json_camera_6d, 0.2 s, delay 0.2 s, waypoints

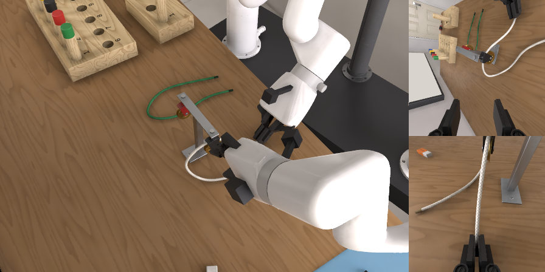R 142 -8 1123, -58 79 19, -64 -59 49, 4. L 44 47 856, -45 -15 88, 47 80 38, 46. Camera 916, -3 -61 -79
{"right": {"position": [0.142, -0.008, 1.123], "rotation": [-0.503, -0.163, -0.849, -0.638, -0.592, 0.492], "gripper": 0.004}, "left": {"position": [0.044, 0.047, 0.856], "rotation": [0.760, -0.582, 0.290, 0.467, 0.799, 0.379], "gripper": 0.046}}

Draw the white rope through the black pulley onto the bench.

{"right": {"position": [0.142, -0.008, 1.123], "rotation": [-0.502, -0.165, -0.849, -0.639, -0.591, 0.493], "gripper": 0.024}, "left": {"position": [0.043, 0.046, 0.856], "rotation": [0.761, -0.581, 0.290, 0.468, 0.800, 0.376], "gripper": 0.046}}
